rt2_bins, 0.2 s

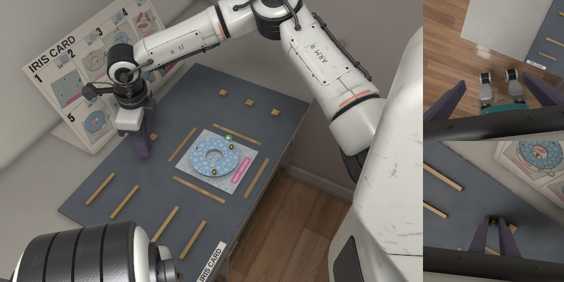R 475 -474 21, 0 0 -100, -9 -100 0, 21. L 357 18 270, 0 0 -100, 0 -100 0, 128. Base. Camera 292 77 718, 2 -63 -77, -100 -1 -2

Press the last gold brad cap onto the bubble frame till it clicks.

0 128 128 128 128 128 128 213 128 128 128 128 128 128 0 128 128 128
